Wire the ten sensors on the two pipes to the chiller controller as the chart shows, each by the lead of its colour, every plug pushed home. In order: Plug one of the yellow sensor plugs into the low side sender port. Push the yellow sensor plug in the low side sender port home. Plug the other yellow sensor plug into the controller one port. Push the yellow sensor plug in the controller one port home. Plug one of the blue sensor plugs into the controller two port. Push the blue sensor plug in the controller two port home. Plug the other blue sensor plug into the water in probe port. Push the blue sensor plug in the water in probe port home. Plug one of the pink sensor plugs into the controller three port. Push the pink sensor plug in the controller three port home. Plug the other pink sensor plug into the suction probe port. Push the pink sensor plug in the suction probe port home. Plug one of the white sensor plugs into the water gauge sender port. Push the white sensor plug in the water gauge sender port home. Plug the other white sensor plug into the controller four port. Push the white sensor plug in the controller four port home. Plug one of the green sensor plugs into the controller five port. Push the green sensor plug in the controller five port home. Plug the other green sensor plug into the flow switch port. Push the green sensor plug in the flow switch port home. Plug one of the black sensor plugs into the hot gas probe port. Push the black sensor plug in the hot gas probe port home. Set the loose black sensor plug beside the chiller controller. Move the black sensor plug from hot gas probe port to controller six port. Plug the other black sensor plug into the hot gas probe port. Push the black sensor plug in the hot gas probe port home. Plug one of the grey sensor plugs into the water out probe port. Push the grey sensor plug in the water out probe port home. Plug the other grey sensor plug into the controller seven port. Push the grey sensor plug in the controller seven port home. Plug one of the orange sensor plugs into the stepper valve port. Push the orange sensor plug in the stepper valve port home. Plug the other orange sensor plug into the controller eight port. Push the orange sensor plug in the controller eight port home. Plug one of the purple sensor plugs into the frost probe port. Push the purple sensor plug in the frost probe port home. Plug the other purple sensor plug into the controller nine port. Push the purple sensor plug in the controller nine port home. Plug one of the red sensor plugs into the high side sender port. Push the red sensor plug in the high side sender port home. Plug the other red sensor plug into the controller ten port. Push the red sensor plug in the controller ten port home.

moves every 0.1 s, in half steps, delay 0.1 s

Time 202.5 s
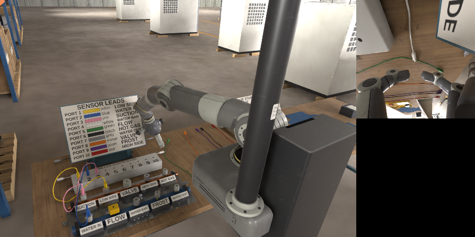C527 R479707570533592519467492594025t500475658i530624657m500523660r470625657e495595480

R502520500
R502538500
R500552500
R500558500
R502554502
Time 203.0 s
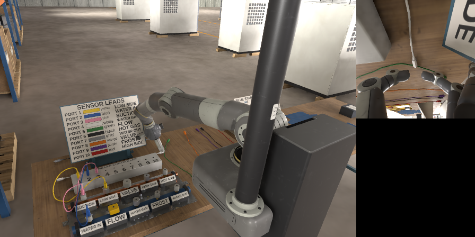C527 R479718570533592519467493594025t500475658i530625657m500523660r470625657e499608481

R502542502
R500530502
R498518502
R500510500
hold
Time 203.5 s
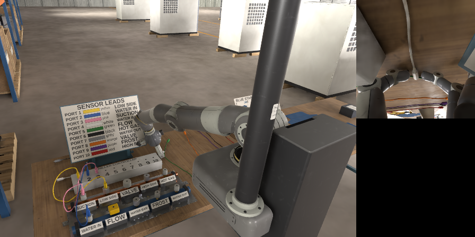C527 R479725570533592519467492594025t500475657i530625657m500523660r470625657e504619482

hold
R500502500
hold
Rt500499501
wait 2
Rt500504501m500495500
hold
Rt500504501m500495500
Rt500504500m500495500
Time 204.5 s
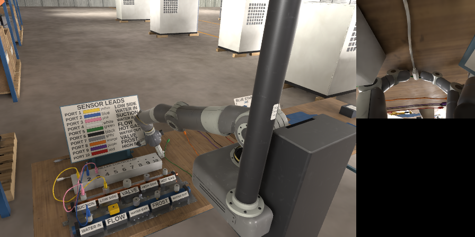C527 R479725570533592519467492594020t500477658i530625657m500520660r470625657e504619482

Rm500495500
Rt500503500m500495500
Rt500503501m500495500
Rt500503501m500495500
Rt500501499i500499501m500495497r500499501
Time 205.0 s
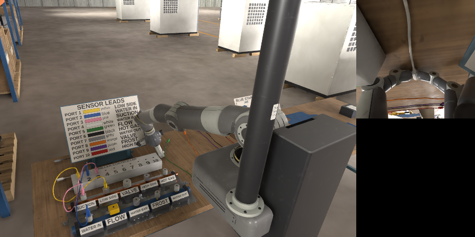C527 R479725570533592519467492594010t500481658i530625657m500514661r470625657e504619482

Rt500507495i500495505m500486490r500494505
Rt500513491i500493506m500477483r500493506
Rt500515491i500493506m500476484r500492506
Rt500515492i500492506m500477485r500492506
Ri500492506m500476485r500492506
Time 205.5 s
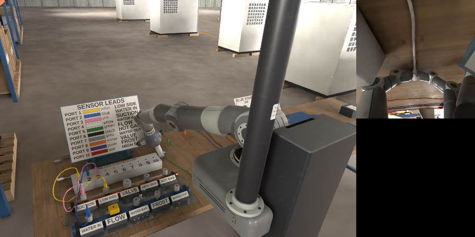C527 R479725570533592519467492594007t500482657i530620661m500512659r470618662e504619482

Rt500516491i500492506m500475483r500492505
R502498498i500492506r500492505
R502494498i500492506r500492505
R504490497i500492505r500492505
R502486498i500492505r500492505
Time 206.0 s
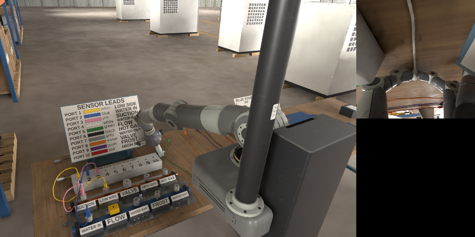C527 R479725571533592520467491594006t500482658i530614666m500512660r470606670e503617482

R500478498i500492505r500492504
R502472498t500513492i500492505m500479486r500493503
R502468500t500509495i500492505m500484491r500493503
R500472500t500507496i500492504m500488493r500494502
R500480498i500495502r500497501
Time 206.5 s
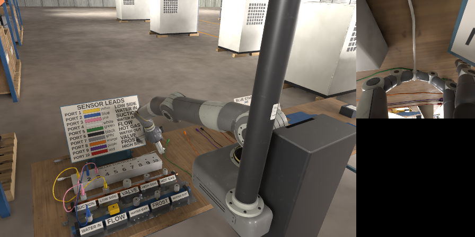C527 R479718570533592519467492594006t500482658i530601674m500511660r470594676e498606481

R500488498i500498501r500499500
R500494500i500498501r500502499
hold
hold
hold
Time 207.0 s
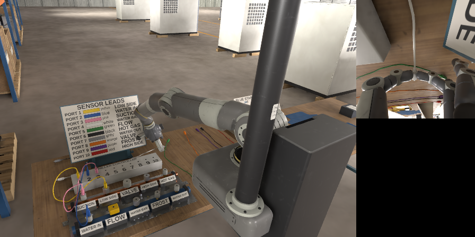C527 R479716570533592519467492594006t500482658i530596676m500512660r470593677e498604481

R511496504
R526492510498500502500
R546484519497500505500
R566478527497500507500
R583472535496500511500t500509495m500486492r500501500
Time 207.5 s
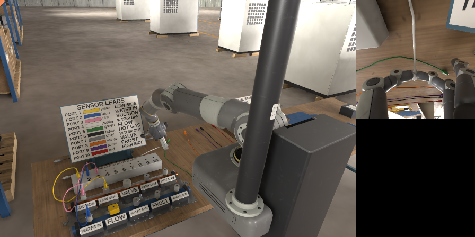C527 R486713573531593518467493594006t500482658i530596676m500512660r470593676e499599483

R594468537492500515500t500510494m500483490
R598466538492500515500t500512493m500481488r500501500
R598464538492500515500t500514491m500478485
R597460534492500515500t500515490m500476483
R597458534492500515500t500516490m500475483
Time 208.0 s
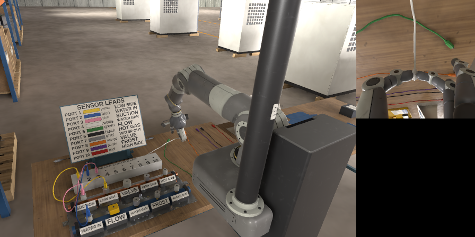C527 R512704584518598512468494594006t500482658i530596676m500512660r470595676e515583494

R595456533492500515500t500517489m500473482
R594452529492500515500
R592448525492500515500
R591444523492502515500
R590440519492502515500
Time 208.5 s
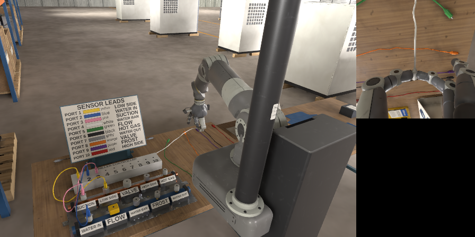C527 R538691591503600506468496595006t500482658i530596676m500511661r470595676e538573502

R588436513492500515500
R585434508492500515500
R584432504492500515500
R582428502492500515500
R581428496491502516500
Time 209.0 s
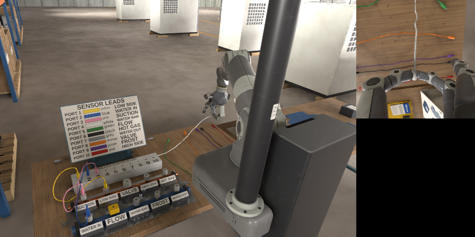C527 R562672594489599499469497595006t500482658i530596676m500511661r470595676e560568503

R578426493491502516500
R577426489492500514500
R574426481492500515500
R570428472491500516500
R562432457491500516500
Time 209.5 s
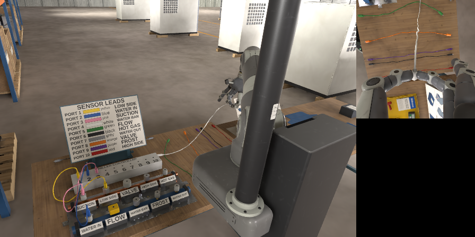C527 R583651591474596493469499595006t500482658i530596676m500511661r470595676e577566502

R553440442492502515500
R538450425492502515500
R523462411491500516500e516418463
R508480403490500514500
R495494397490500514500
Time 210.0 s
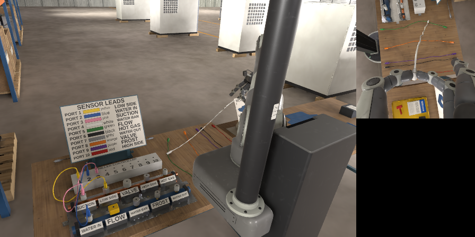C527 R595637571460591487470500595006t500482658i530596676m500511661r470595676e587549493

R482504394491500516500
R474512395491500516500
R467520400491500516500
R462522409490500514500
R474514444491500510500
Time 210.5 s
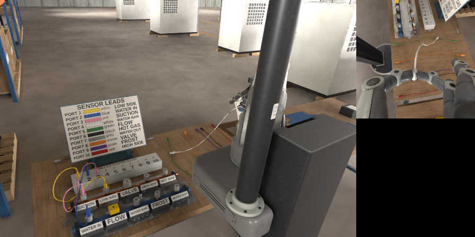C527 R588640543447583482471502596006t500482658i530596676m500511661r470595676e588531481

R491504481
R498502498498500500500t500516490i500499500m500475483r500499500
Rt500513493i500498501m500480487r500497501
Rt500510495i500497501m500485491r500495502
Rt500509495i500497501m500487492r500498501
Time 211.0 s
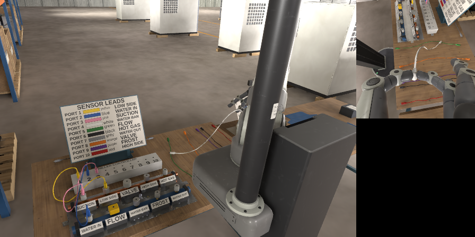C527 R586641539445581480471503596006t500482658i530595677m500511661r470593677e589528479

Ri500499500r500501500
hold
R497502492
R477512461497500507500
R455520428494500513500
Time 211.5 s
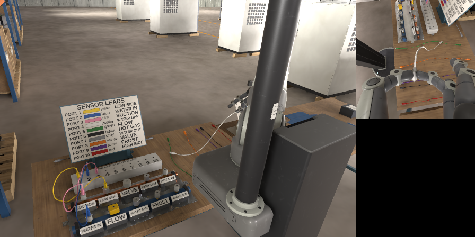C527 R583642535443580479471504596006t500482658i530593677m500511661r470593677e588527478

R443526416492502515500i500501499r500501499
R434526420492502515500t500510494m500484490
R429528427492500515500t500512493m500481488
R423530432492500515500t500514492i500501500m500479486
R421530438492502515500t500515491m500477484
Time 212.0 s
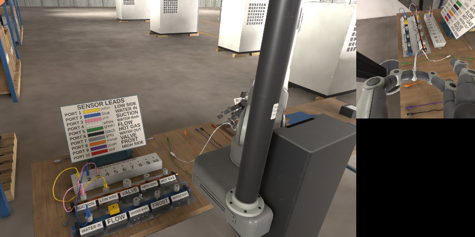C527 R567649515433570476471506596006t500482658i530594676m500511661r470594676e588524475

R417530443494502515500t500517489m500474482
R416530445494502515500m500473481
R414530448492502515500
R412530448492502515500e490524526
R412532450494502515500
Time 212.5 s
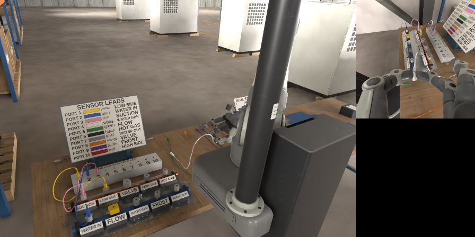C527 R543657500423557473472508596006t500482658i530595676m500511661r470594676e587527478

R411532452494502515500
R411530452494502515500
R413530452494502513500
R411530452496502511500
R409528453497502507500
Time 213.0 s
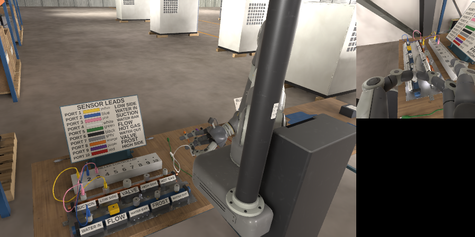C527 R517666486415544471472509596006t500482658i530594676m500511661r470594676e585537487

R408526451501502504500
R410526450503502504500e470540527
R411528452505500505500
R411530452505500505500
R411530454507502507500
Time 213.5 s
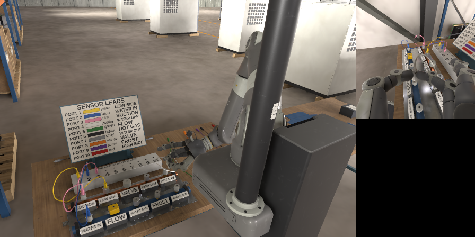C527 R491673472413540471472507596006t500482659i530594676m500511661r470594676e579549495

R413534454510502509500
R415540454508502509500
R420544459508502509500
R429546463507500507500
R446542471507500505500
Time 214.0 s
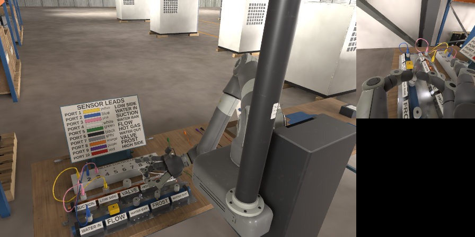C527 R468684459410534474472499596006t500482659i530594676m500511661r470594676e572573504

R460534478505502503500t500519489m500472480
R476522488502502502500
R487512496
Rt500518489m500473482
R500502500t500514491i500497501m500478486r500497501
